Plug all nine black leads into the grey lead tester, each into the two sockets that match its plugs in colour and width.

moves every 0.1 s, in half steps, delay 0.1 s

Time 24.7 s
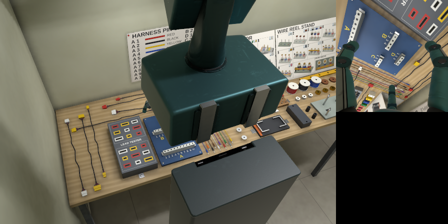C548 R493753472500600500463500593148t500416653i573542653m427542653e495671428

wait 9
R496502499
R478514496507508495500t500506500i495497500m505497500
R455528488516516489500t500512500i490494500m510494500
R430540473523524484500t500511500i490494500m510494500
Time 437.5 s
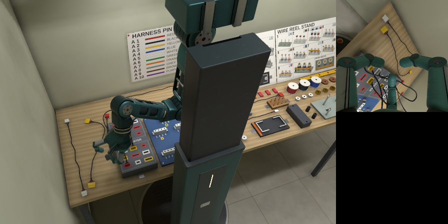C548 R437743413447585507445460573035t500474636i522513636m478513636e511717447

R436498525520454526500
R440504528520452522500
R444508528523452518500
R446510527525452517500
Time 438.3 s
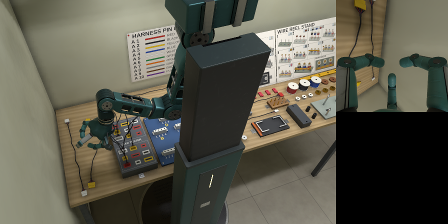C548 R411746424429568484430428504035t500474636i522513636m478513636e502716447

R459514533532448502500
R463512536533448498500
R465510536534450494500
R470510539534450490500
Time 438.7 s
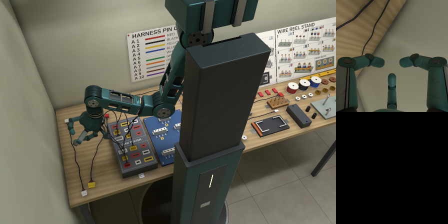C548 R403748432437573474438432461035t500474636i522513636m478513636e493713447

R476510540533452486500
R482508543534454482500
R485506546536456480500
R493508552537458476500
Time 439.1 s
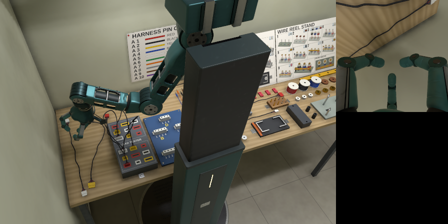C548 R398751441456586474452453426035t500474636i522513636m478513636e481709447

R498508557538460472500
R505510562540464471500
R514514568542470469500
R523522575544474469500
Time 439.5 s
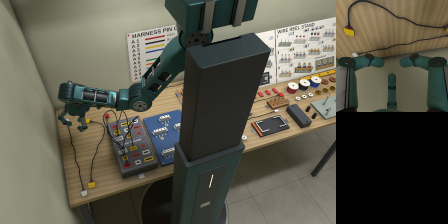C548 R399754455481598491471486405035t500474636i522513636m478513636e471704447

R532530581548476472500
R541540585549480478500
R548552584546482484500
R551562578540482491500
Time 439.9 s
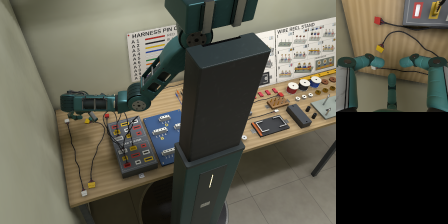C548 R407761474500597524488524404035t500474636i522513636m478513636e470703447

R554568573536482494500
R548564558527484497500
R534548537514488501500
R519528520506494501500
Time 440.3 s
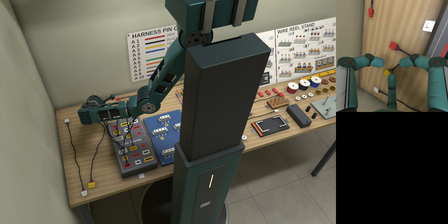C548 R418774489500589545501545411035t500474636i522513636m478513636e479708449

hold
hold
R500500498
hold
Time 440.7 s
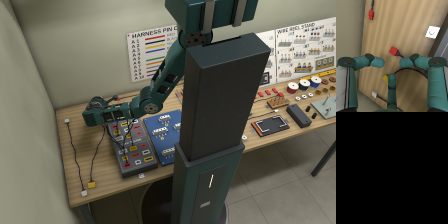C548 R419776490499588547503547412035t500474636i522513636m478513636e481709449

R504512511500498502500
R513534531501496504500
R517546538501496506500
R512542533
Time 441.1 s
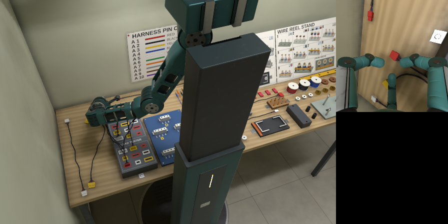C548 R421781494497588547503547412035t500474636i522513636m478513636e483710450

R506530521499500504500
R501518508
R500510502
R500504500
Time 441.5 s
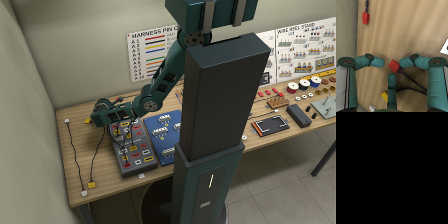C548 R422787498494588547503547412035t500474636i522513636m478513636e482709452

R500502500
hold
hold
Rt500502500i498499500m502499500
Rt500508500i493496500m507496500
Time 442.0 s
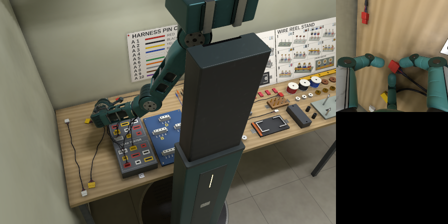C548 R422787498494588547503547412035t500474636i522513636m478513636e481709452

Rt500511500i490494500m510494500
Rt500510500i491495500m509495500
Rt500497499i498499498m502499498
Rt500498497i493496493m508496492
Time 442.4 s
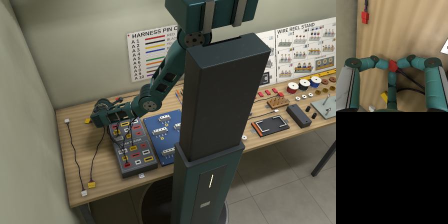C548 R422787498494588547502547412021t500485636i518510638m482510639e481709452

Rt500504494i486492487m515492486
Rt500510493i482490485m519489484
Rt500507495
Rt500503499
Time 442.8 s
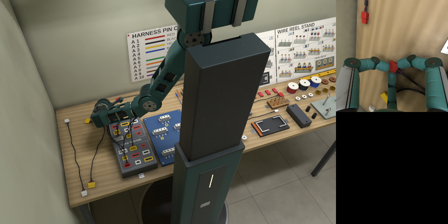C548 R422787498494588546503547412019t500488630i518510636m482510637e481709452

Rt500500501
hold
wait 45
R500496500
R500488500
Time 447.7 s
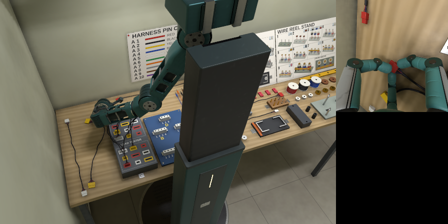C548 R422787498494588546502547412018t500490629i518510636m482510637e481709452

R500476500
R502468498498500500500
R505466495489500494500
R506464489476498487500
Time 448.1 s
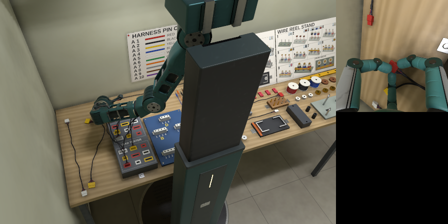C548 R422782498495589545503545411018t500490629i518510636m482510637e485711452

R509460483460498487500
R512456478449498489500
R517462473445492488500
R522474467445488488500
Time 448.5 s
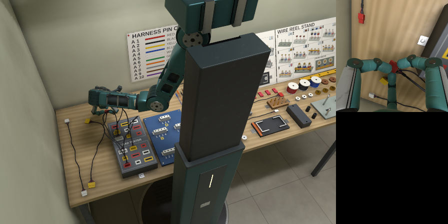C548 R425773492503599515508515401018t500490629i518510636m482510637e489712455

R525482462446486486500
R529486454446486486500
R533502441448486484500
R537520432454488485500
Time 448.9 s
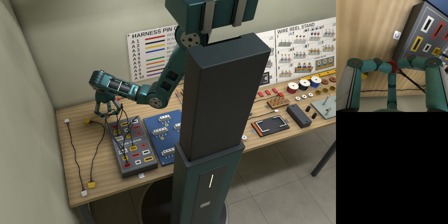C548 R431770482513596476517474405018t500490630i518510636m482510637e489712459

R531522441469492490500
R522516459483496495500t500504499i478488484m522487484
R510508479
hold
